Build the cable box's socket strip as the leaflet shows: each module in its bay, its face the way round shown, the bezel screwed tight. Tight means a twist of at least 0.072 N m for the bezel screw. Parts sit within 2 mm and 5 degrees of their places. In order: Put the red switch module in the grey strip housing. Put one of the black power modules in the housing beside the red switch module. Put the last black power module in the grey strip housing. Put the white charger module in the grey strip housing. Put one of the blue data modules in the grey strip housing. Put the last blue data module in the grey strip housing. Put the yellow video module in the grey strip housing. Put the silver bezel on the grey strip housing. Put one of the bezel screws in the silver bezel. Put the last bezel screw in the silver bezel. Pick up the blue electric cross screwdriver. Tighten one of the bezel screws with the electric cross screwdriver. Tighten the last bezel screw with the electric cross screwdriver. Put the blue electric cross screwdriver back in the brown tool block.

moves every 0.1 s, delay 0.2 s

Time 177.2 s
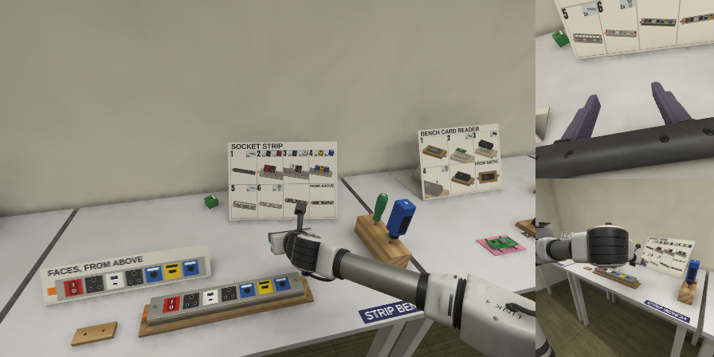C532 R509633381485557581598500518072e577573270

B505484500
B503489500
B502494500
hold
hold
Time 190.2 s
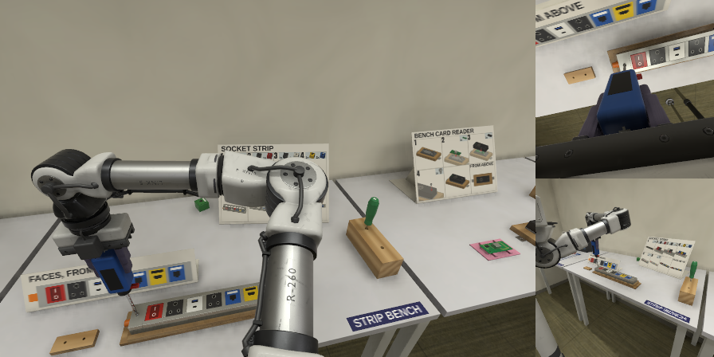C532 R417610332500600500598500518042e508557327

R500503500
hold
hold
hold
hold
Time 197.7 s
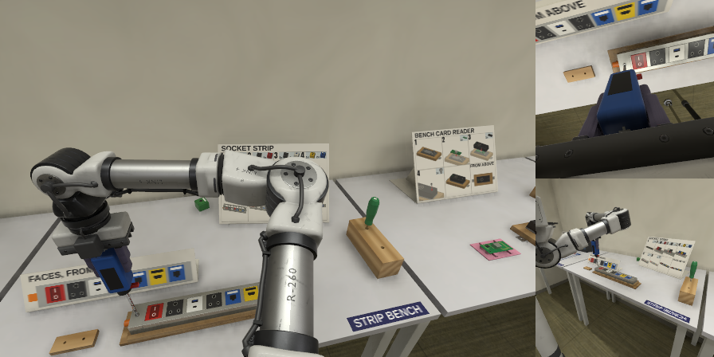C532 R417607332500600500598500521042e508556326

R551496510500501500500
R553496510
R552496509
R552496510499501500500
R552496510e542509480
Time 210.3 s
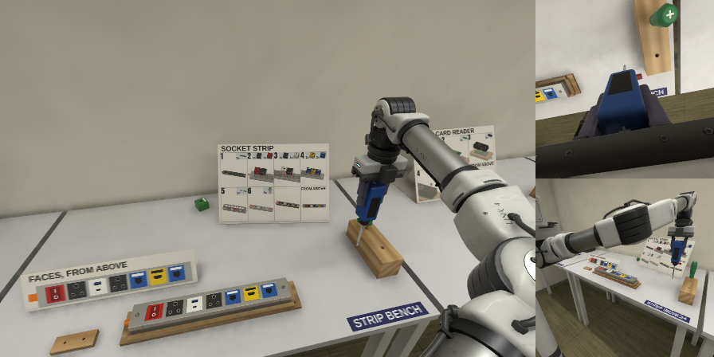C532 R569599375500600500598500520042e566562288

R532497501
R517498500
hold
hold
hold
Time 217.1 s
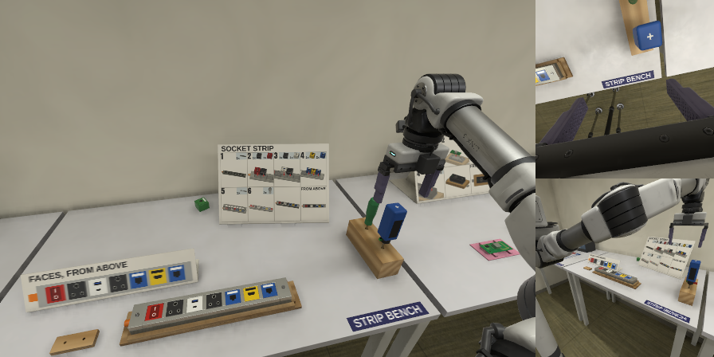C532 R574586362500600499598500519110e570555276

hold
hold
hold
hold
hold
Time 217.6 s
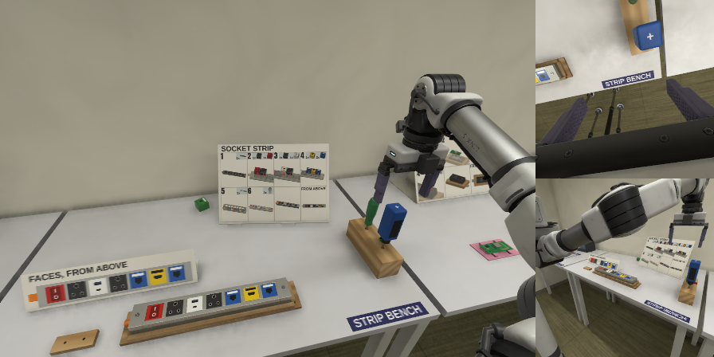C532 R574586362500600499598500519110e570555276

done
